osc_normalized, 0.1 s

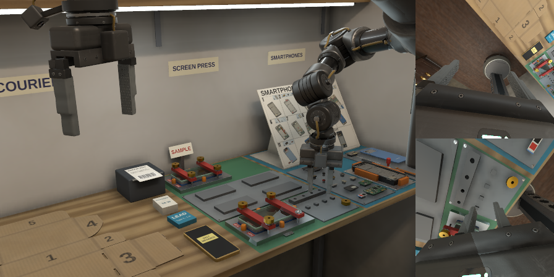R 340 -291 912, 0 0 -100, -99 -14 0, 38. L 516 366 1258, 0 0 -100, 0 -100 0, 110. Base. Camera 133 802 1391, 43 -85 -29, -90 -44 -3

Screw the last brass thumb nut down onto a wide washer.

[-0.058, -0.035, -0.006, 0.000, -0.001, 0.267, 0.31, 0.000, 0.000, 0.000, 0.000, 0.000, 0.000, -1.00, 0.000, 0.000, 0.000]
